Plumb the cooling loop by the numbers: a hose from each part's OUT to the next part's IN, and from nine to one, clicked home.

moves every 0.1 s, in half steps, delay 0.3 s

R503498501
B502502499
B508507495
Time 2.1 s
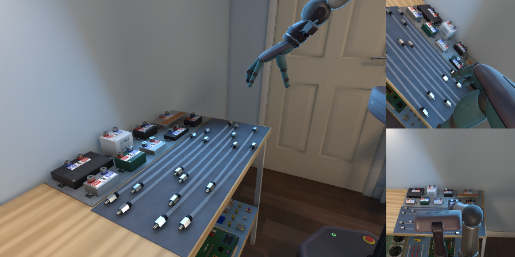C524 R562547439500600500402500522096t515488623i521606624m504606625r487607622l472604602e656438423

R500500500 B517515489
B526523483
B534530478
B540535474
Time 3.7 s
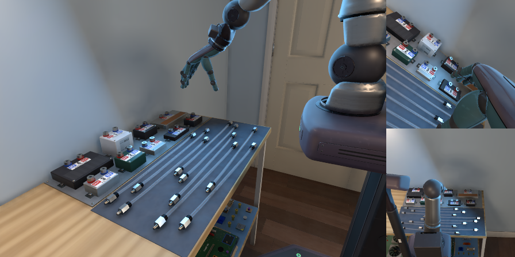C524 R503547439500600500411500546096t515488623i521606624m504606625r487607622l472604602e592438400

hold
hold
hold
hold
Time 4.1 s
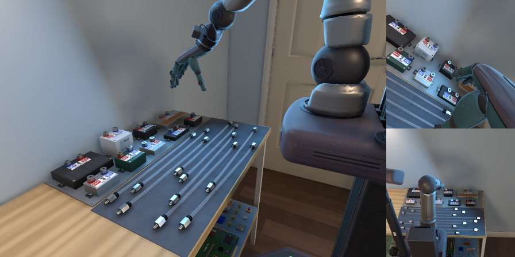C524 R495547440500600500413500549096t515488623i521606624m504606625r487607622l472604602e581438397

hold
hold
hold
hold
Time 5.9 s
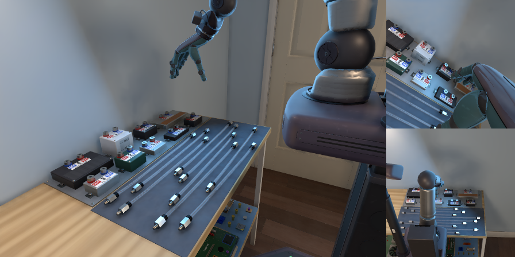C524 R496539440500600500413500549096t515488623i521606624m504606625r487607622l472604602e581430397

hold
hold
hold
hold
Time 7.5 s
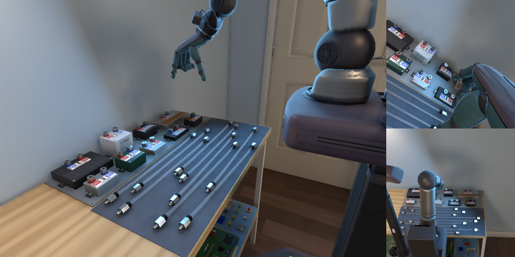C524 R496539440500600500413500549072t515488623i516604624m506545582r490540578l478539583e581430397

R502506526497520506500t500512501i500489501
R500512544494534508500t500513501i500487500l500501498
R501514554491542511500t500510497i499487491
R502514555491544511500t500511490i500486484
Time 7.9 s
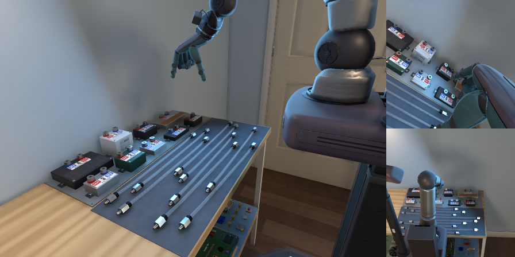C524 R496539440500600500413500549069t515490624i516603625m506544575r490540567l479538562e581430397

R504514554493546512500t501513483i501488484
R504512551493546512500t501510486i502490491
R503512547493546512500t500511491i501490497
R503512547491546511500t500511497i500495500
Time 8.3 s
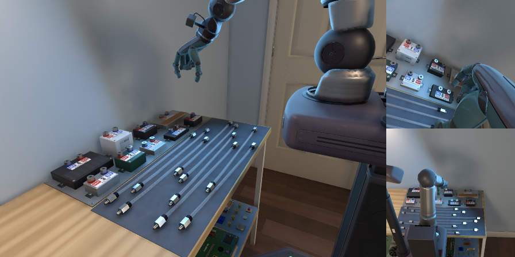C524 R495541448494600496426499567042t515507621i515582617m506544574r490540566l479539560e576431399

R503512547491546511500t500507499i500498500
R503512547491546511500t500502498i501494498m500500499r500500499l500500499
R504512545494546511500t500495500i500498500m500499500
R503510544494546511500t501500500m500500501
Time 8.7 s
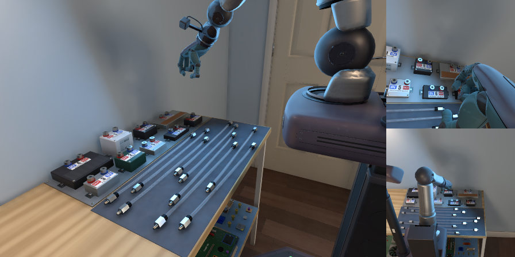C524 R495544456486599494446498584021t516521607i517571608m506544574r490540566l479539560e568432397

R504510543494546511500t501505499i501496499m501500500
R503512544491546511500t501516496i502486494m500500497r500501498l500500498
R503512544491546511500t500502500i500501500m500501500r500500501l500500501
R503514544491546511500m500500501
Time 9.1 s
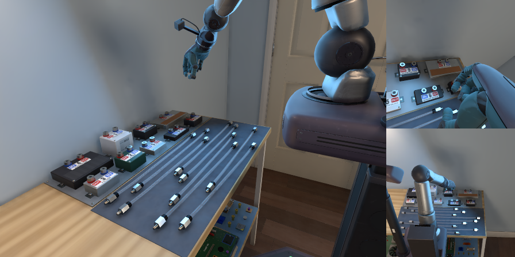C524 R495546464478597494471499596020t516521606i517568608m506543574r490540565l479539559e559434395

R503512544493546512500m500500502
R503512544493544512500
R503512544493544512500
R503514547491546511500
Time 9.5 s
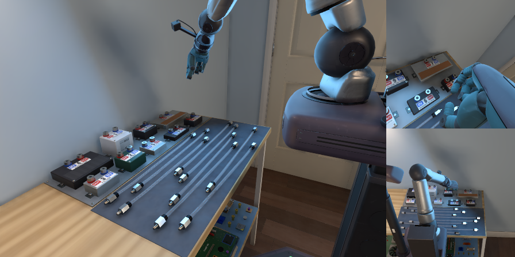C524 R495548471470595496498504600011t517528606i518565607m506544574r490540566l478539559e550437394

R503516550491546511500
R503516552491546511500
R501516554491544511500
R501514548493540510500
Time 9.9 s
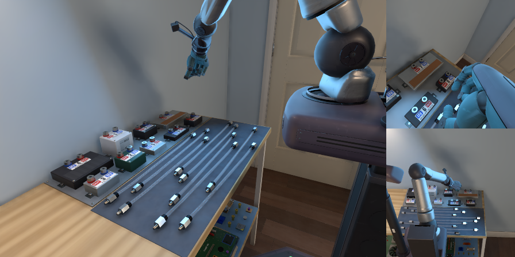C524 R494550479463593500524509597015t517526606i517568607m506543574r490540566l478539560e543441395

R502508531496526507500
hold
hold
hold
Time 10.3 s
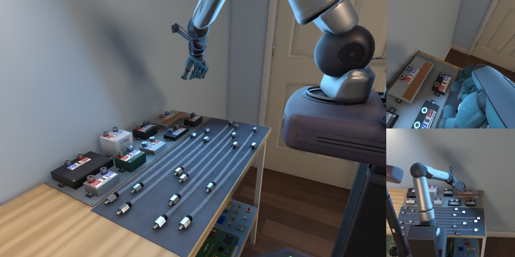C524 R494553488458591506548516586015t517526606i517568607m506543574r490540566l478539560e536447399

R503500500
R495500486
R479504448501496501500
R461504408501494501500
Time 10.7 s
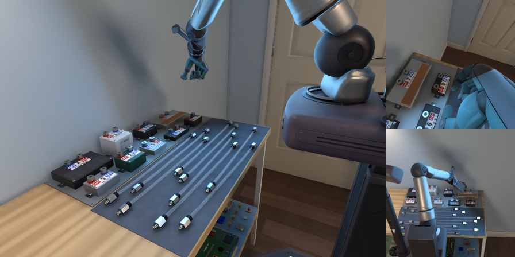C524 R494554490457590508552518584015t517526606i517568607m506543574r490540566l478539560e534448400

R449506381503492503500
R445506374503492503500e496500411
R445508374503492503500
R445508377501492504500
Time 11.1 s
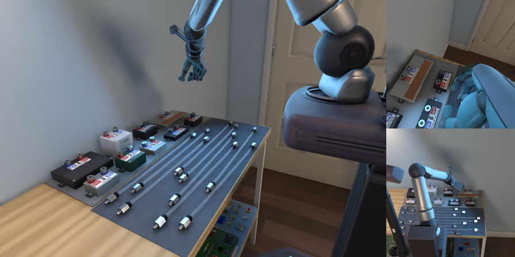C524 R491554484456590507550518585015t517526606i517569607m506543574r490540566l478539560e534448394

R446508378501492504500
R455506394501492504500
R474504431
R490502469
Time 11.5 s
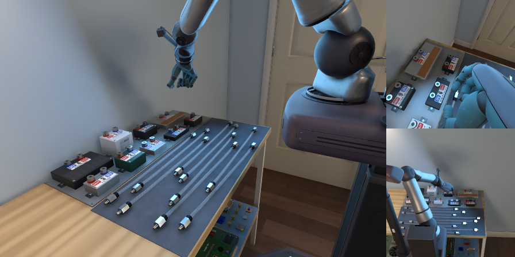C524 R481556462455589507546517587015t517526606i517569607m506543574r490540566l478539560e533448379

hold
R501498501
hold
hold
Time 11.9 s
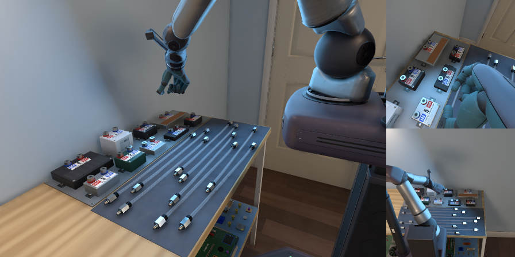C524 R475557448453588506543517589015t517526606i517569607m506543574r490540566l478539560e533450369

hold
R504498502
R506498503
hold
R504498502
hold
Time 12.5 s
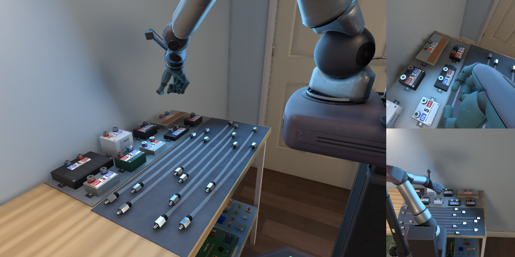C524 R474556448453588506543517589015t517526606i517569607m506543574r490540566l478539560e534449369

R503498500
R501498499
R488500467500498500500
R470502427501496501500
R453506391500494503500
R446506378501492504500
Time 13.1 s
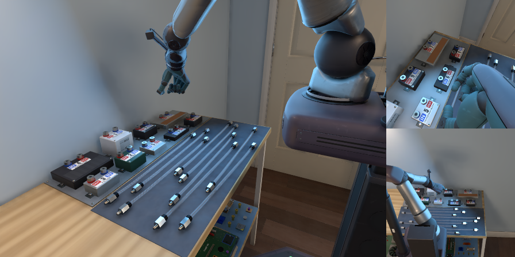C524 R475556448453588506543517589015t517526606i517569607m506543574r490540566l478539560e534449369

R445508377501492504500
R445506377501490504500e512522437
R445506377501492504500e512524442
R447506379500492503500e509524448
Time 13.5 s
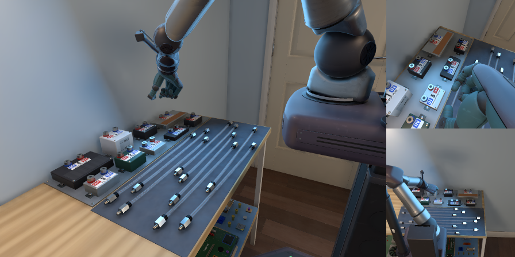C524 R468557433452587505540517590015t517526606i517569607m506543574r490540566l478539560e535452359

R463506411500494503500e506520459
R480502450
hold
hold
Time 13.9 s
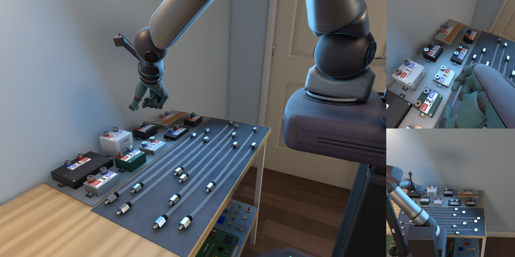C524 R458558412450586503535517592015t517526606i517569607m506543574r490540566l478539560e537456349

hold
R483500461501498501500
R464504421501494501500
R448506387501492504500
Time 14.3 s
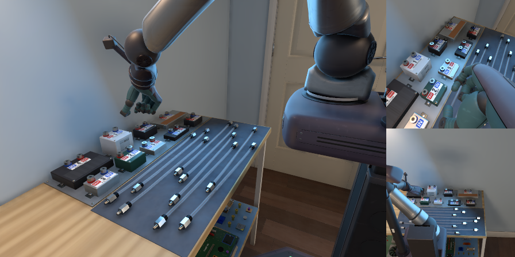C524 R455559405449586502534517593015t517526606i517569607m506543574r490540566l478539560e537457346

R446506378501492504500
R445506377501492504500
R445506377501490504500
R446506378500490503500
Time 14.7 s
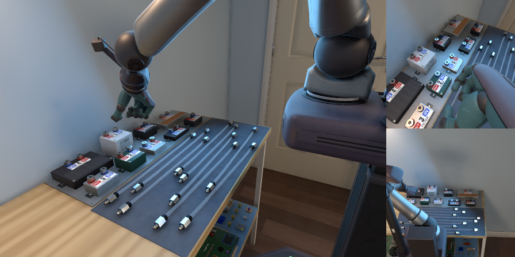C524 R450559395448585502531517593015t517526606i517569607m506543574r490540566l478539560e538460341

R450506385498492504500
R466502420500494503500
hold
R498498489
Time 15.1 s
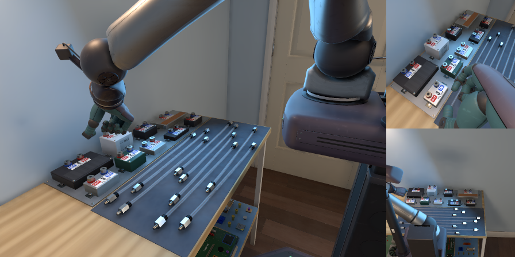C524 R440561373446584500526517595015t517526606i517569607m506543574r490540566l478539560e537467334

hold
hold
R508508503489510497500
R514516506478520491500
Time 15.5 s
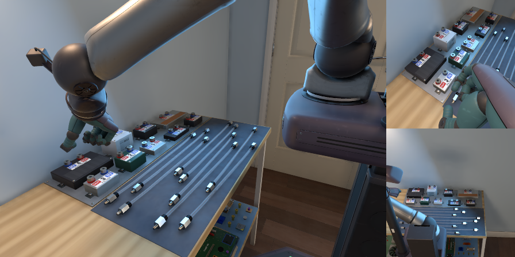C524 R435561363445584499524517596015t517526606i517569607m506543574r490540566l478539560e536471331

R518522508469528488500
R515524508467530485500
R514524506467530485500
R513524505467532485500
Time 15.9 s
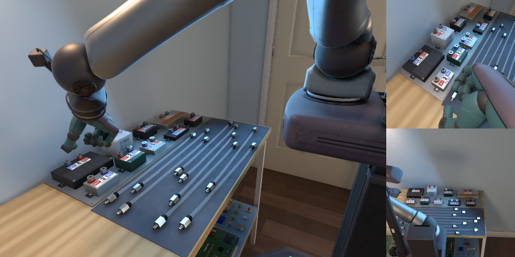C524 R436563363447585497528521594015t517526606i517569607m506543574r490540566l478539560e535471333

R514524506464532485500
R514522506464532485500
R512522507464530485500
R513522505467530485500
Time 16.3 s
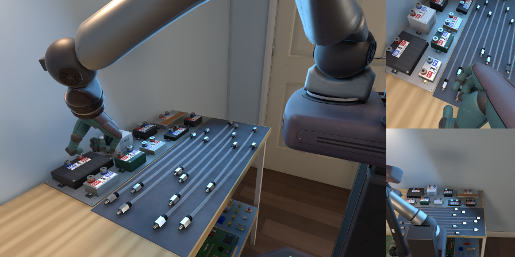C524 R439567364453588489547535581015t517526606i517569607m506543574r490540566l478539560e529469341

R513522505467532485500
R513522505467532485500
R512520507465532483500
R511522506464530485500
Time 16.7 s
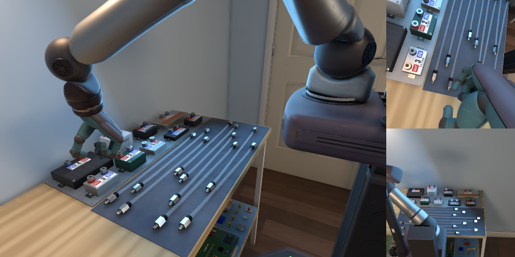C524 R441572364458588479564545562015t517526606i517569607m506543574r490540566l478539560e523469350

R514522506464530485500
R513522505465532486500
R514520506467532485500
R514522506467532485500
